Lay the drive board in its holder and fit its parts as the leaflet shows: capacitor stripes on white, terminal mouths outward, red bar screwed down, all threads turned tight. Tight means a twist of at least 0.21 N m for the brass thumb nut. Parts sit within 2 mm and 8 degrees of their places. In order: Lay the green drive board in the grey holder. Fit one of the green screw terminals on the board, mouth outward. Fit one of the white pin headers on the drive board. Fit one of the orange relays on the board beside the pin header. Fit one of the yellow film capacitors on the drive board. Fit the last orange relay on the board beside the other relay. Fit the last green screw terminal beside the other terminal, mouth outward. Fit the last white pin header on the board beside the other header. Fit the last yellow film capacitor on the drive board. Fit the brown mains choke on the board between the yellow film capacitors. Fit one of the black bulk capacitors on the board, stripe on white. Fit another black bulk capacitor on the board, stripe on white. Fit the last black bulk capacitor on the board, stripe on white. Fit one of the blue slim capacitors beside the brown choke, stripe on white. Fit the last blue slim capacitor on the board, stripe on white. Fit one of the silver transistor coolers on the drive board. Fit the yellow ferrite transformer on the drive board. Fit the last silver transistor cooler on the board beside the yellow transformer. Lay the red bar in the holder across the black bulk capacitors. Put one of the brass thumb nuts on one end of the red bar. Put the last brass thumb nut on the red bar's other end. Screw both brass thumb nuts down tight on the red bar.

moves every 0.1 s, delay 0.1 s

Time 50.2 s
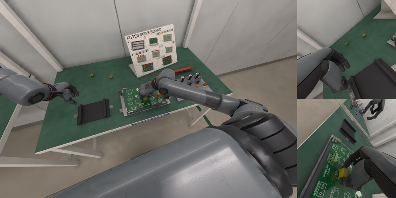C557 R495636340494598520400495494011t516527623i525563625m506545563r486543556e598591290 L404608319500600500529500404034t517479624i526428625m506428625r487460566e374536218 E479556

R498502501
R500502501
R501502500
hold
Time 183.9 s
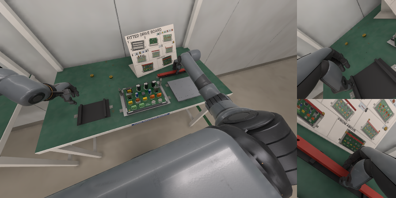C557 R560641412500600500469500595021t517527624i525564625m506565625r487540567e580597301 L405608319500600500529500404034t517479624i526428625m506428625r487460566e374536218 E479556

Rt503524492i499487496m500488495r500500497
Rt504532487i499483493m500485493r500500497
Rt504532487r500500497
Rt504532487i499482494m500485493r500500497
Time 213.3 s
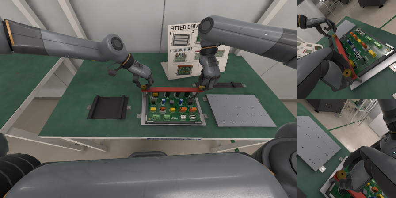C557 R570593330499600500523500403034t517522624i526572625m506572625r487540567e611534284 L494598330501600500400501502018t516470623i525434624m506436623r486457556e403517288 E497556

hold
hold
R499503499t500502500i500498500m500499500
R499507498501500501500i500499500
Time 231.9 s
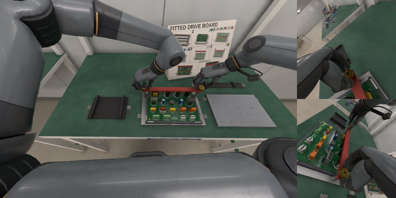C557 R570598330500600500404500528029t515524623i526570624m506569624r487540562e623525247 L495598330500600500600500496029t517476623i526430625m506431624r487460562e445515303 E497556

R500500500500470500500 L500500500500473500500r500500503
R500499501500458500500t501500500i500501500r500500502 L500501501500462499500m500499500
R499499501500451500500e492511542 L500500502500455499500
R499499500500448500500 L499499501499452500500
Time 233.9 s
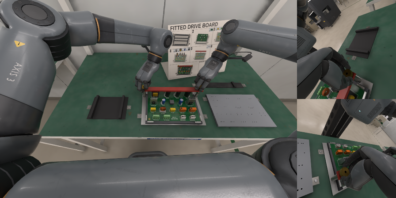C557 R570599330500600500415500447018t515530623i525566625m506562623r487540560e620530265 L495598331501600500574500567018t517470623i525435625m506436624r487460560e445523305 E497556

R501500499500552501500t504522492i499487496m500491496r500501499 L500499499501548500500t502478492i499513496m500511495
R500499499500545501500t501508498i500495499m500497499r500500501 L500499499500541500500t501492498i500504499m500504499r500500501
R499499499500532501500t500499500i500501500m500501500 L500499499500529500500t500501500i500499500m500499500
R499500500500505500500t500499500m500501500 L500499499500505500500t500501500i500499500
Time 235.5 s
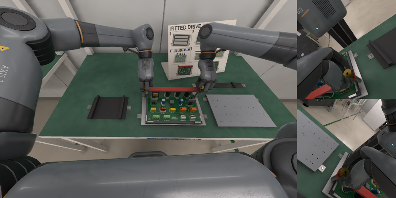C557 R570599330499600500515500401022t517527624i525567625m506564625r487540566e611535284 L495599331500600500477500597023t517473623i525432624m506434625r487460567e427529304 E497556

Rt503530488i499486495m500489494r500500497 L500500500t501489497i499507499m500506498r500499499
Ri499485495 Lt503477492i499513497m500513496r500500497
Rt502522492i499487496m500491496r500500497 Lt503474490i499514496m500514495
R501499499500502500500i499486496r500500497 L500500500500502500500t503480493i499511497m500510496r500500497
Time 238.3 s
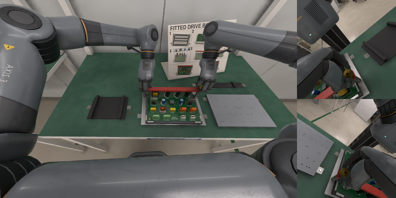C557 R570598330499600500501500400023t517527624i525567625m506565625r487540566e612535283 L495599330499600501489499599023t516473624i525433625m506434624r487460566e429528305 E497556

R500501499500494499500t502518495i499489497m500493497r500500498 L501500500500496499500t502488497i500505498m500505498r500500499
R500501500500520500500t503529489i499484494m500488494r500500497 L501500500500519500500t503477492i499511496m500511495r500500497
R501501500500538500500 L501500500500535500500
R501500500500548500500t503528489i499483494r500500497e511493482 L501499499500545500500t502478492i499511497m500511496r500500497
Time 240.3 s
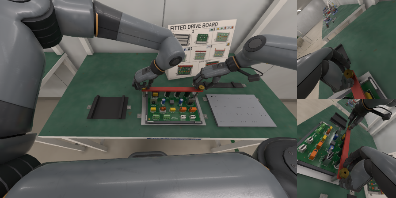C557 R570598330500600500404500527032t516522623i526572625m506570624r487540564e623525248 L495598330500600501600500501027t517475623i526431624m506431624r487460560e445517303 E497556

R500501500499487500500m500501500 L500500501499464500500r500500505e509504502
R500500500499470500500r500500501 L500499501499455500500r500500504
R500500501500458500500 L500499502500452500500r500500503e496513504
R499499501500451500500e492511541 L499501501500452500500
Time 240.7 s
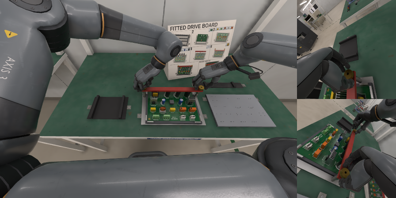C557 R570599330500600500400500498031t517523624i526571625m506571624r487540566e622529257 L495598331500600500583501556030t517476623i526430624m506430624r487460565e447521305 E497556

R499498500500447500500 L499500500500452499500
R499499499500446500500 L499500500500452499500t500498500i500502500m500502500
R499500499500447499500e484509538 L499501500500452500500t500495500i500504500m500504500
R499500499500447499500t500503500i500496500m500498501 L499501500500454500500i500504500
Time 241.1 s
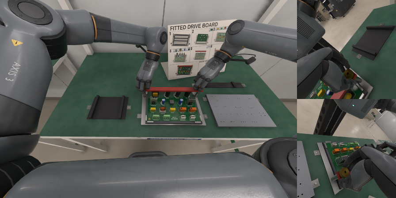C557 R570599330499600500432500427031t517523624i526571625m506571624r487540566e617533274 L495598331499600500523500597028t517476623i526431624m506431624r487460566e437526306 E497556

R499500499500447499500t500505500i499494500m500492501 L499501500500460499500t500496500i500504500m500504500
R499501499500449499500t500505500i499494500m500495500 L499500500500469499500t500501500i500499500m500504501
R500501499500456499500t500504500i500498500m500494500e489503516 L500500500500483499500t501495499i500503500m500501500
R500500500500468499500t500505499i500495499m500497499 L501500500500497499500t502482495i499509498m500507497r500499498e498496498
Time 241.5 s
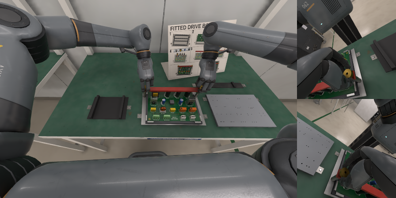C557 R570599330499600500502500400023t517526624i525567625m506565625r487540566e612536284 L495599331499600499469500595023t517473624i525432625m506434625r487460566e427526304 E497556

R500500500500494499500t502517495i499489497m500492497r500500498 L500500500500512499500t503472490i499514496m500512494r500500497e510497502
R501500500500520500500t503527490i499483495m500487494r500500497 L501500500500525500500t502478493i499511497m500510496r500500497
R501500501500539500500t502521493i499486496m500491496 L501500499500537500500t502480493i499511496r500500497
R501500500500549500500t503521493i499485495m500490496r500500497 L501500499501545500500t502478492i499512496m500510496r500500497
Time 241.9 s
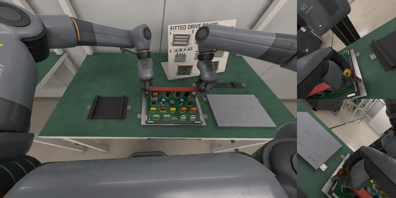C557 R570599330500600500499500400019t516529623i525566625m506562624r487540564e613535282 L495599331500600499494501600019t517470623i525434625m506435624r487460563e435526305 E497556

R501500500500552500500t503523492i499484495m500489495r500500497e514493476 L501500499501548500500t502475490i499513495m500511495r500500497
R501500500500553500500t504526491i499483495m500488495r500500497 L501499499500548501500t503472489i499515495m500513494r500500497
R501500500500553500500t504527490m500487495r500500497 L501499499500549501500t503471488i499516495
R501500500500553501500m500488495 L500499499500549500500r500499497e516483495
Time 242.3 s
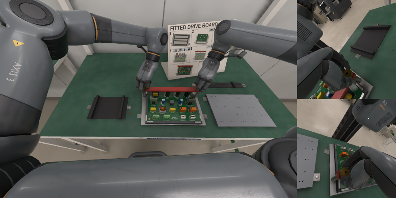C557 R570599330501600500428500431018t516529623i525566625m506562624r487540561e619532270 L495599331500600499561500579019t517470623i525434624m506435624r487460560e445523305 E497556

R501500500500554501500t504525491m500489495r500501497 L500499499500549500500
R500500500500552500500t503519494i499488496m500492496r500501499 L500499499501547501500t502478492i499512496m500510496
R500500500500544500500t501506499i500496499m500497499r500500501 L500499499501540500500t501492498i500504499m500504499r500500501
R500500500501532501500t500499500i500501500m500501500 L499499500500529500500t500501500i500499500m500499500r500501502
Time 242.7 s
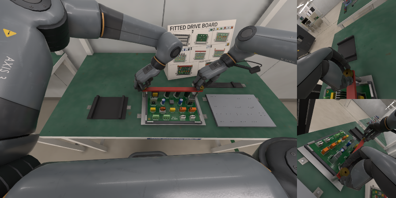C557 R570599330500600499400500501019t516528623i525565625m506562624r487541558e623527253 L495599331500600500598500520019t517470623i525434624m506435624r487459557e447516303 E497556

R500500500501506501500i500502500m500501500 L499499500500505500500t500501500i500499500m500499500
R500500500500479500500t500499500i500502500m500502500 L500500500500481500500t500501500i500498500m500498500
R499500501500461500500t500498500i500502500m500502500 L500500501500465500500t500501500i500498500m500498500
R499499501500452500500t500495500i500504500m500507500r500500501e492510540 L499499501500456500500t500502500i500497500m500497500
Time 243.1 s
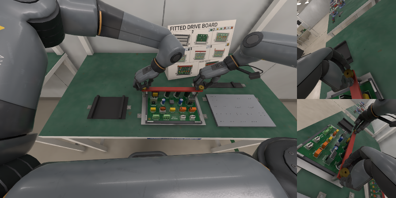C557 R570599330500600500400500497024t516526624i525568625m506564625r487541560e622529257 L495599330500600500597500524024t517473623i525431624m506433624r487460559e447518304 E497556

R499499499500448500500t501496500r500500504 L499499500500453500500e496514505
R499499499500447499500t501498500r500500505 L499500500500452500500t500503500i500499500r500500502
R499499499500447499500i500500499r500500505 L499500500500452500500m500499500r500500504
R499500500500447499500t501504500i500495499m500497500r500500504 L499500501499452499500t500497500i500502500m500502500r500500507
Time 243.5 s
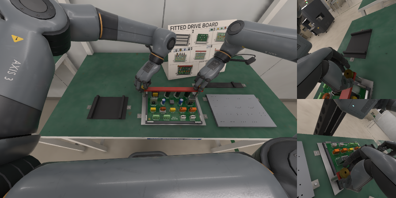C557 R570598330499600500432500427032t516522624i526572625m506571625r487540564e617533274 L495598330499600500557500582029t517475623i526429625m506431624r487460560e443524306 E497556

R499501500500447499500t500506500i499494500m500495500e484506528 L499501501500452499500i499508500m500504500
R499501500500449499500m500495500r500500501 L499502500500453500500t500496500i500504500m500504500
R499500499500456499500t500504500i500501500m500495500 L500501499500460499500t500497500i500499500m500504500
R500500499500466499500t500499500i500498499m500498500 L500500500500470499500t500496499i500503499m500502499e476498494
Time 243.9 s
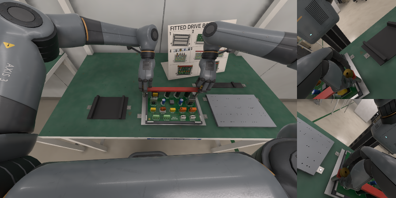C557 R570599330499600500503500400023t517527624i525568625m506566625r487540567e612536284 L495599331499600500489500599023t517473623i525433625m506433624r487460566e431527305 E497556

R501500499500481499500t501512497i499492498m500495498r500500499 L500500500500483499500t502483495i499510497m500507497r500500498
Rt502523492i499486496m500491495r500500497 Lt504472490i499517496m500512495r500500497
R500500500t503526491i499486496m500490495 Lt504472489i499516495m500512495
Rt503522493i499488497m500492497r500500497 Lt503480493i499512497m500508497r500500497
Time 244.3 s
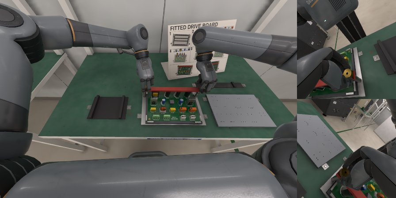C557 R570599330500600499526499404019t517529623i525566624m506563623r487540565e611536285 L495599331500600499468501595019t516470623i525434625m506436624r487460564e427526303 E497556

R500499500501502500500r500500497 L501499499500502500500r500500497
R500499500501513500500r500500497 L501499499501512500500
R501498500501527501500i499487496r500500497e504496494 L501499499501525500500r500500497
R501498500501540501500 L501499499501537500500t504476491i499514495m500509496
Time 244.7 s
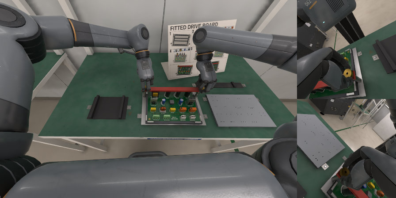C557 R570599330500600500512500401019t517529623i525566625m506563624r487540561e612536283 L495599331500600500480500598019t516471623i525434625m506436624r487460561e431526304 E497556

R501498500500548500500t503522492r500501497 L500499499501545500500t504473490i499515495m500511496r500499497
R501498500500552501500t503525491i499485496m500490496e513491477 L500499498500548501500t504471488i499517494m500512495
R501498500500553501500t504527489i499484495m500489495r500501498 L500499499500548501500r500499498
R500498500500553501500t504528488i499483494m500488494r500501498 L500499499501548501500r500499499e522486497
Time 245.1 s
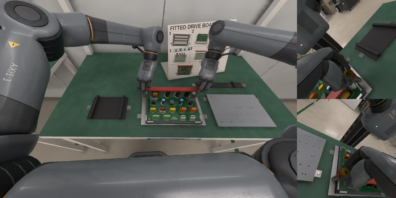C557 R570599330500600500443500418019t516530623i525566625m506563624r487541558e617533273 L495599330501600500546500589018t517470623i525434624m506436624r487459558e443525305 E497556

R500498500501553500500t504528489 L500499499501549501500r500499499
R500498499501553500500t504527490i499484495m500489495r500501499 L500499499501549501500
R500498500501551501500t503521493i499488497m500492497 L499499499501547500500t503478492i499513496m500509496
R499498500501544501500t501508498i500496499m500497499 L499499499500540500500t501492498i500504499m500503499
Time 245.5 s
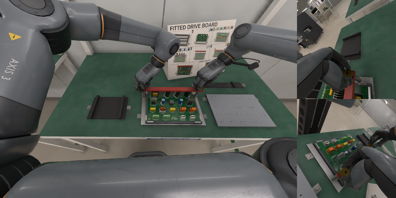C557 R570599330501600500403501475018t516529623i525566625m506563624r486542556e621529260 L495599330500600500590500543018t517470623i525434624m506436624r486458557e447519304 E497556

R499498500501531501500t500500499i500501500m500501500r500499501 L499499500500529501500t500501500i500499500m500499500e500486494
R499498501500505501500t500499500i500501500m500501500 L499499500500505500500t499501500i500499500
R499499501500479500500t500499500i500502500m500502500 L500499500500481500500t499501500i500499500m500498500
R499500501500461499500t500499500i500502500m500502500 L500500501500464500500t500501500i500498500m500498500
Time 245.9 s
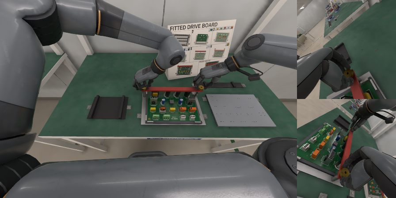C556 R570598331500600500401500512023t516526623i525568625m506564624r487542557e623527253 L495598330500600500599500511023t517473623i525432625m506435624r486458557e447516303 E497556

R499500500500451499500t500498500i500504500m500504500 L499499502500455500500t500503500i500497500m500496500
R499499499500447500500i500502500e489510542 L499500501500452499500
R499499499500447499500t501498500m500503500r500499504 L499500500500452499500i500500499r500501501
R499499499500447499500m500502500r500499505 L499500500500452499500t500502500i500501500r500501505e483511503
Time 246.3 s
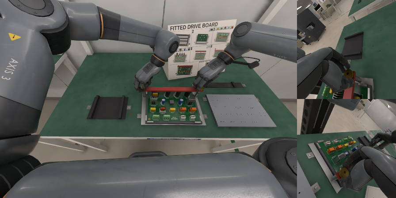C557 R570598330499600501418500443028t516525623i526571625m506568624r487542557e619532270 L495598330500600501571499570029t517475623i526429625m506431624r486458557e444523305 E497556

R500501499499446499500t501503501i500496500m500498501r500499509 L499500500500452499500t500498500i500503500m500502500r500502510
R500501499499446499500t501505501i499494500m500496501 L499501500499452499500t500496501i499508501m500504501
R499501499500448499500t500505500i499494500m500495500r500500504e486504522 L499501500499453499500t500496500i500504500
R499501499500456498500t500506500i500499500m500494500 L499501500500460499500t500496500i500501500m500504500
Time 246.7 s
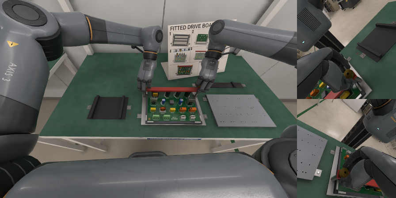C557 R570598330499600501484500401024t517527624i525568625m506566625r487540566e613535282 L495599330500600500505500600024t517474624i525433625m506433625r487460566e433526305 E497556

R500500499500468498500t501512497i499493498m500495498r500500499 L500500499500472499500t500499499i500503499m500501499
R501501500500494499500t502524492i499486496m500491496r500500497 L500500499500496500500t502487497i499510498m500506498r500500499
R502501500500520500500t503526490i499484495m500490495 L501500500500519500500t503475492i499515496m500511496r500500497e515498503
R502500500500538501500t502517494i499488496m500495497r500500497 L501500500500535500500
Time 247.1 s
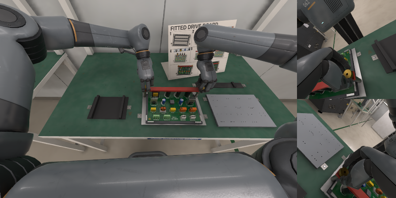C557 R570598330500600501511501401018t516530624i525567625m506562624r487540565e612535283 L495599330500600500481500598020t516472623i525435625m506435624r487460566e431526305 E497556

R502500500500548501500t504518494i499487496m500494497r500500497 L501500500500545500500t503475492i499514496m500510496r500500497
R502500500499552500500t505521493i499487496m500493497r500500497e513492477 L501500499500548500500t504473490i499516495m500511495r500500497
R501500500499553500500t505527490i499484495m500490496r500500497 L501500499501549501500t504471488i499517494m500513494r500500497
R501499499500553501500t506528489i499483495r500500497 L501500499501549501500r500500497
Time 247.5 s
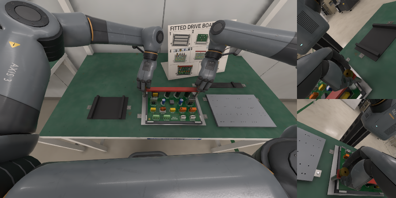C557 R570599330501600500443500418018t515530623i525567625m506562623r487540561e617533274 L495599330501600500545500589019t517471623i525435625m506436624r487460562e443524305 E497556

R501499499501553501500 L501499499500549501500t503472489m500512495r500500497e517484495
R501500499500553501500r500501498 L500499499500549501500t503473490
R500500498500552501500t504521493i499487496m500493497 L500499498501548500500t502480493i499513496m500509496
R499499499500544501500t501507498i500495499m500498499r500500501 L500499499500541500500t501493498i500504499m500503499r500500501
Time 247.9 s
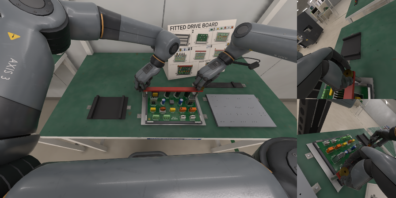C557 R570599331500600500401501484018t516530623i525567625m506562623r487541558e622528256 L494599330500600500594500535019t517471623i525435625m506436624r487460559e447517303 E497556

R499499499500534501500t500499500i500501500m500501500 L500499499500531500500t500501500i500499500m500499500
R499500499500519501500t500499500m500501500 L500499499500518500500i500499500m500499500
Rt500499500i500502500m500502500 Lt499501500i500498500m500498500
Rt500499500i500503500m500502500 Lt500502500i500498500m500498500
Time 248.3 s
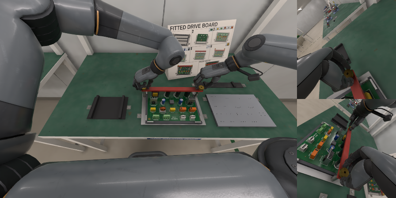C557 R570598331500600500403500526022t515527624i525568625m506563624r487541559e623525248 L495598330500600500600500497023t517473623i525433625m506435624r487460560e446514302 E497556

Rt501496500i500504500m500505500r500500501 L500500500t500504500i500495500m500495500r500500501
Rt502496500i500502500m500505501r500499504 Li500497500r500500504
Rm500504501r500499505 Lr500500505
R500500500500501500500t501499500i500499500m500503501r500500505 Lr500500505
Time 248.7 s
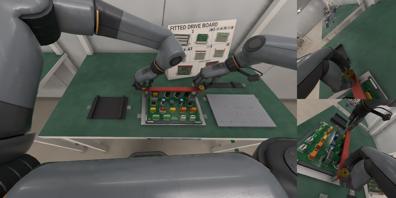C557 R570599330500600500403500525030t516524624i526571625m506568624r487540561e623525248 L495598330500600500600500497030t517476623i526429625m506430624r487460561e446514302 E497556

R500500500500502500500 L500501500501502500500i500501499
R499500499500501499500m500501500r500500502 L500501500501501500500
R500500499500487499500r500500501 L499500500500488500500r500500501
R500500500500471500500 L499500500500473500500e505509504
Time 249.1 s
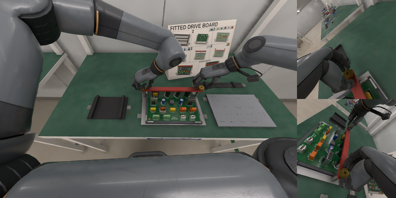C557 R570599330500600500403500524032t517522624i526571625m506570625r487540566e623526249 L495599330500600501600500499031t517477623i526430624m506429624r487460566e446515303 E497556

R500500501500458500500 L500500502500462500500
R500499501500451500500e492510542 L500500502499455500500
R499498501500448499500 L499500501499452499500
R498498500500447499500 L499500500500452499500
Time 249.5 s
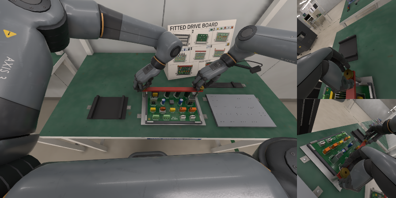C557 R570599330500600501405500470032t517522624i526571625m506570625r487540566e621529261 L495599330499600501587500549031t517477623i526430624m506429624r487460567e447520304 E497556

R498499499500447499500 L499499500500453499500e483511503
R499500500500447499500t500503500i500496500m500497500 L499500500500453499500t500498500i500502500m500502500
R500501500500447499500t500505500i499494500m500495500 L499501500500452499500t500496500i499507500m500505500
R499501500499449499500t500505500i499494500m500495500e485503523 L499501500500453499500t500496500i500504500
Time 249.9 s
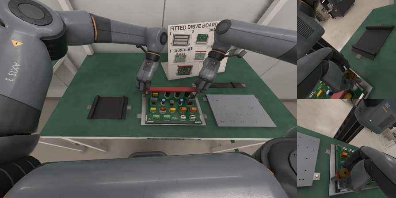C557 R570599330499600501465501406028t517524624i525568625m506569625r487540566e614535280 L495599330500600501523499597029t517476623i526431624m506430624r487460567e436526306 E497556

R499500499500456498500t500505500m500495500 L499500500500460499500t500496500i500501500m500505500
R499499500500468499500t500501500i500497499m500499500 L499500500500472499500t500497500i500498500m500505500e478497494
R500500500500494500500t501512497i499491497m500495498r500500499 L501500500500495499500t500496499i500503499m500502499
R501500501500521500500t502524492i499485495m500490495r500500497 L501500500500519500500t502484496i499509498m500508497r500500498
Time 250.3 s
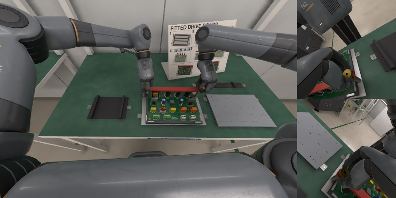C557 R570599330500600500520500402023t517527624i525567625m506564625r487540566e612535284 L495599331500600500473499596023t517473624i525432625m506434625r487460567e429526304 E497556

R501500501500539500500t504532487i498481493m500487493 L501501500500536500500t502478493i499512497m500511495r500500497
R501500500500548500500t504528489i499482494m500490495r500500497 L501500500500545500500t502476491i499512497m500512495
R501499500500552500500t505529488i498480493m500488495r500500497 L501500499501548501500t502474490i499514496m500513494r500500497
R501499500500553500500t506531487i498479493r500500497 L501500498501549501500t502471488i499515495m500515493r500500497
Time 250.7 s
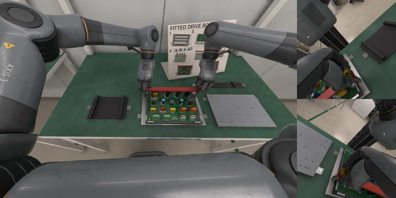C557 R570599330501600500460501408018t515529623i525566625m506562623r487540563e616534277 L494599331501600500528500596019t518470623i525434624m506435624r487460564e440526306 E497556

R501499499500553501500t506530488i498480493r500500497e515487464 L501499498500549501500r500500497e523486497
R501499499501553501500t506528489r500500497 L501499498500549501500r500500497
R500499499501553501500t506527490i498482494m500489496 L500499498500550501500
R500499499500552501500t504520494i499486496m500492497 L500499498500548501500t502478492i499511497m500511496
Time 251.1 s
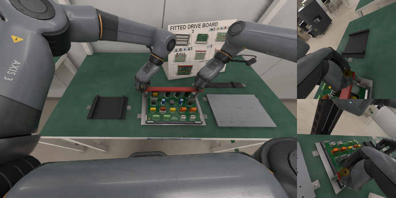C557 R570599330501600500406501465018t515529623i525566625m506562623r487540559e622529260 L495599331500600501585499552018t518470623i525435624m506435624r487460560e447519304 E497556

R500500499500545501500t501507498i500495499m500498499r500500501 L500499498500541501500t500492498i500504499m500504499r500500501
R499500499501532500500t499500500i500501500m500501500 L499499498500530500500t500501500i500499500m500499500
R499500499501505500500t500499500m500501500 L499500499500506500500t500501500i500499500
R500500500500479500500t500499500i500502500m500502500 L500500499500482500500t499501500i500498500m500498500e504504502
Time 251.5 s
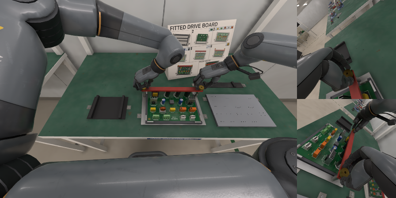C557 R570599330501600500402501520022t514527623i525567625m506563624r487540559e623526250 L495599331500600501600500504022t518473623i525434624m506434624r487460560e446515303 E497556

R500500501500462500500t501499500i500503500m500502500 L500500500500465500500t499501500i500498500m500497500
R499499500500452500500t501496500i501505500m500505500r500500501 L499499501500456500500t499502500i500497500m500496500
R499499499500448499500m500506500r500500504e489512543 L499499501500453499500t500502500m500498500
R499499500500447499500t501497500i500501499r500500505 L499500500500452499500t500502500i500499500
